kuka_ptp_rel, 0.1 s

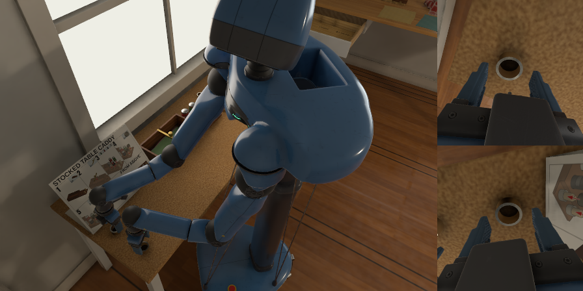R joints -18 32 54 0 -86 -27, 590 -50 810, 0 0 -100, 71 -70 0, 67. L joints -22 10 87 0 -97 -3, 469 61 810, 0 0 -100, -42 -91 0, 67. Torso joints 717. Base. Camera 281 687 2050, -14 -66 -74, -98 19 1

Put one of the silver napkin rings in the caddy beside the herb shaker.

R: PTP_REL {A1 -0.06, A2 0.25, A3 -1.62, A4 0.00, A5 1.37, A6 0.06}
R: GRIP(63.8)
L: PTP_REL {A1 0.05, A2 0.20, A3 -1.37, A4 0.13, A5 0.95, A6 -0.04}
L: GRIP(63.8)
